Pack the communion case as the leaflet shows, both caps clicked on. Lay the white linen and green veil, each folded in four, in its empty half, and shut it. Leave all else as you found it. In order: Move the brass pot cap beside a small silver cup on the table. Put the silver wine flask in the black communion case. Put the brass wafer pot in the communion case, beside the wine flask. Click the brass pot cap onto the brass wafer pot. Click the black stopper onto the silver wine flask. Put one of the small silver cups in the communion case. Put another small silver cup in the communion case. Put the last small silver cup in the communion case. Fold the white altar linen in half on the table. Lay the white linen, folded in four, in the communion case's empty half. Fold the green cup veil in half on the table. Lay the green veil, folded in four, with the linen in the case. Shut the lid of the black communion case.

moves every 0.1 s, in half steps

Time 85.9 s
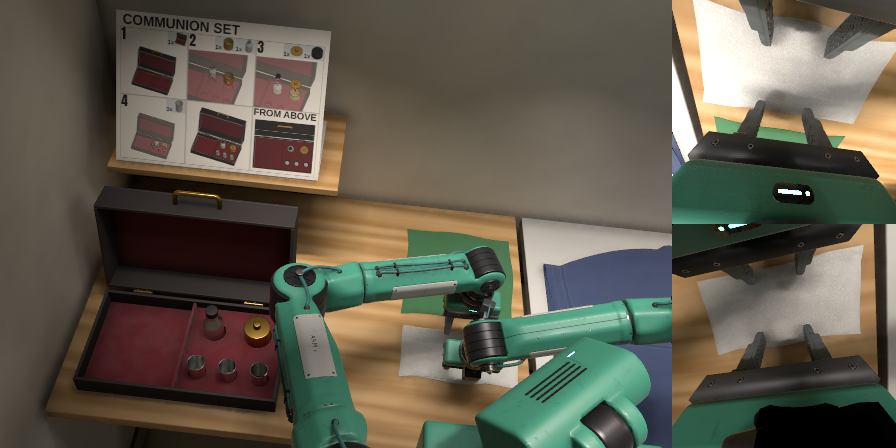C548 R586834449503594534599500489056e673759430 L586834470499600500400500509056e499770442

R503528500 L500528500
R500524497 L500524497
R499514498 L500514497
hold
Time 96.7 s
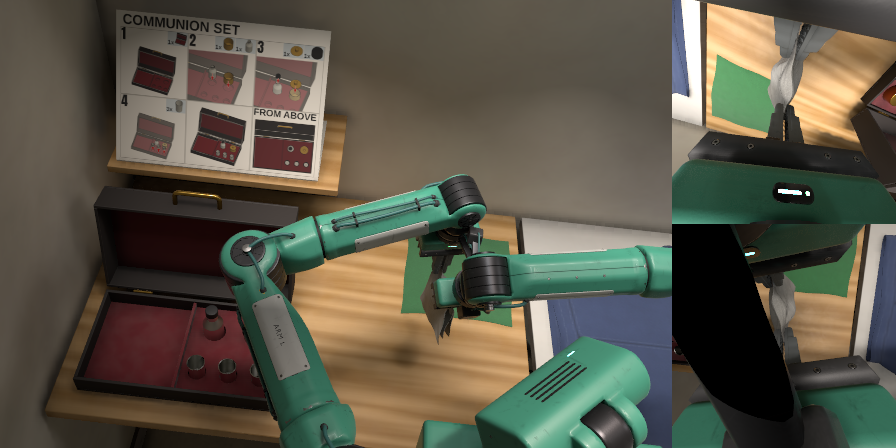C548 R570782453494590544599500514004e666729430 L565782472499599510401500486003e480744438

B500500501
B502501507
B505503518
B508506529
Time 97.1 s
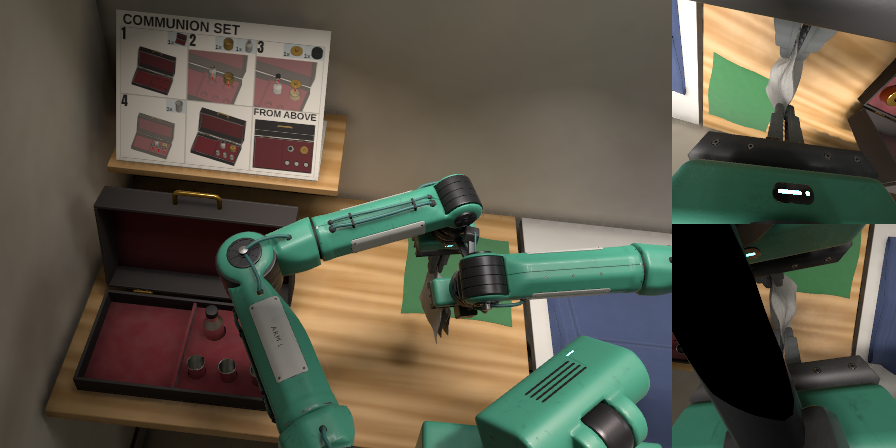C548 R569782454493590544599500515004e663730433 L563782473498599510401500485003e476744437

B510508539
B512510549
B515511558
B517513565
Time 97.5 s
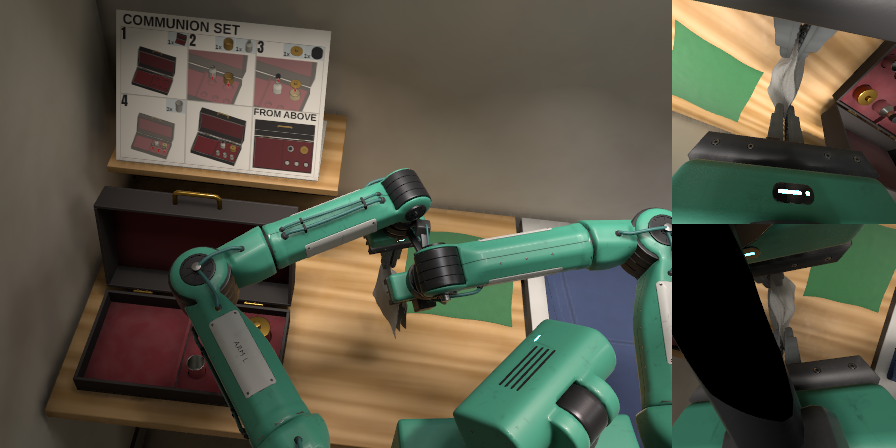C548 R545782456487590542595500530004e643730450 L536782474497599510405500470003e457744426

B518514571
B518515575
B519515578
B519516579
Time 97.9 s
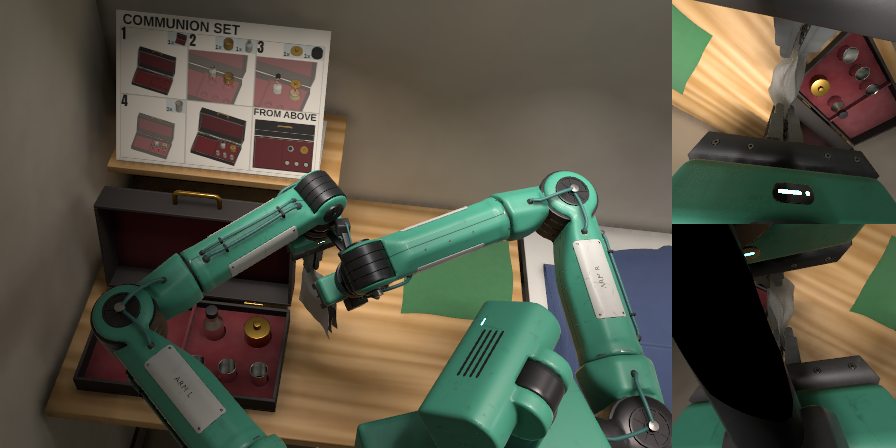C548 R514782455479590539588500548004e607730469 L503783471495599509412500452003e432744405

B519516578
B519515575
B518514572
L504498499 B517513567
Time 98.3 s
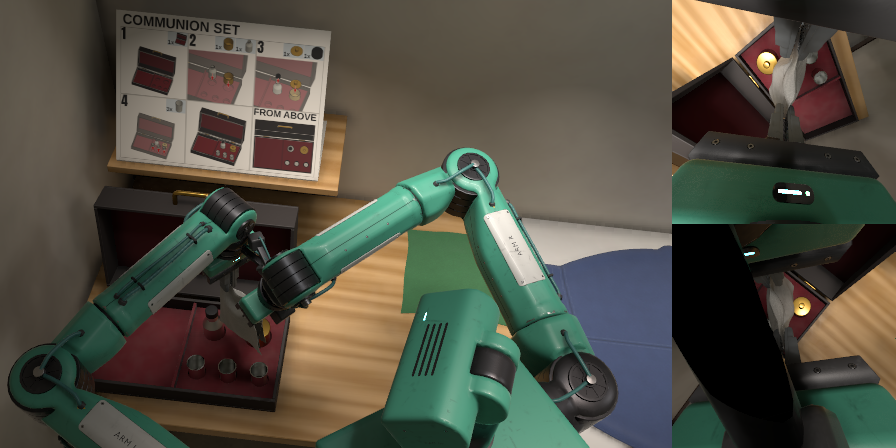C548 R475782443470590532573500569004e567729480 L460783455493599508427500431003e411744378

B515512559
B513510551
B510508542
B508506532
